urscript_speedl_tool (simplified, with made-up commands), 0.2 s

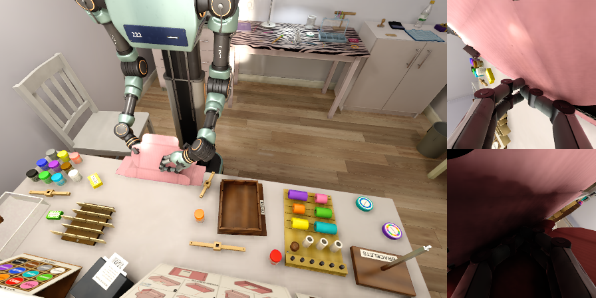R -298 798 587, 66 43 -61, 74 -50 44, 0, tips 0 -5 145, 12 6 147, -12 3 146. L -248 752 567, -76 64 12, 63 77 -10, 0, tips 0 6 144, 12 -3 146, -12 -2 146. Base. Camera 817, 1 74 67, 100 -1 0

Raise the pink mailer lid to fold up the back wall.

right: speedl(in_tool([0.000, 0.000, 0.000, 0.00, 0.00, 0.00]), a=5)
right: rq_move(255)
right: set_thumb([0.000, 0.000, 0.000])
right: set_index([0.000, 0.000, 0.000])
right: set_middle([0.000, 0.000, 0.000])
left: speedl(in_tool([-0.075, -0.028, -0.076, 0.07, 0.00, 0.00]), a=5)
left: rq_move(255)
left: set_thumb([0.000, 0.000, 0.000])
left: set_index([0.000, 0.000, 0.000])
left: set_middle([0.000, 0.000, 0.000])
set_base([0.000, 0.000, 0.00])
